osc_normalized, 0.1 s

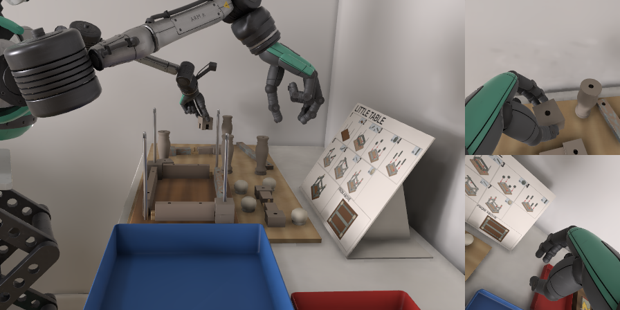R 544 -434 306, 2 0 -100, 94 -33 2, 31, tips 15 24 124, 24 70 125, 6 70 126, -10 40 66, -21 39 59. L 717 383 137, 46 -4 -89, -8 -100 1, 37, tips 18 -17 125, 20 -70 126, 4 -69 126, -10 -40 66, -21 -39 60. Base. Camera 80 -1121 459, 43 86 -27, 90 -44 4

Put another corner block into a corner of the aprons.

[0.000, 0.000, 0.000, 0.000, 0.000, 0.000, 0.36, 0.000, 0.000, 0.000, 0.000, 0.000, 0.000, 0.000, 0.000, 0.000, 0.000, 0.000, 0.000, 0.000, 0.000, 0.000, -0.039, -0.125, 0.071, -0.004, 0.006, -0.029, 0.54, 0.000, 0.000, 0.000, 0.000, 0.000, 0.000, 0.000, 0.000, 0.000, 0.000, 0.000, 0.000, 0.000, 0.000, 0.000, 0.000, 0.000, 0.000]
